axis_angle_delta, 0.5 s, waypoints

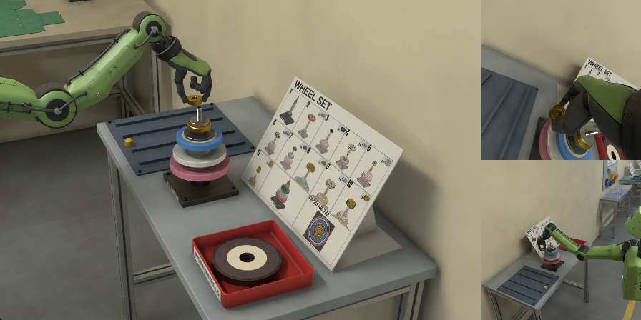R 691 -412 203, 0 0 -100, 82 -58 0, 20, tips 15 22 124, 15 69 125, 6 45 63, -10 43 56. Base. Camera -304 -1609 930, 60 62 -50, 73 -69 2

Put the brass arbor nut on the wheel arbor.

position: -4.9 -7.3 6.1; rotation: 0.00 0.02 -1.00 10.3; gripper: 0.5; thumb: 0.0 1.2 -0.3; index: 0.2 -1.3 -0.3; middle: 0.0 0.0 0.1; ring: 0.0 0.0 0.0
base: 0.0 0.0 0.0
